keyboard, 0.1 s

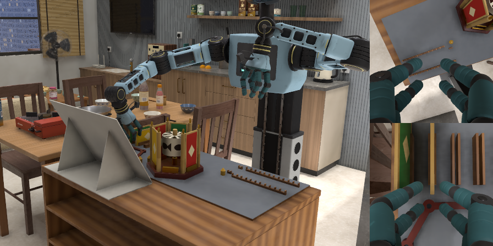R -221 526 1773, 30 90 32, 73 0 -68, 22, tips 19 -19 131, 19 19 131, -19 19 131, -19 -19 131. L 235 257 1387, -16 98 -8, -45 0 89, 24, tips 19 20 131, 19 -20 131, -19 -20 131, -19 20 131. Base. Camera 590, 0 25 97, 100 -2 0

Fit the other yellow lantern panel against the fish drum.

R> f1 x8 L> x1
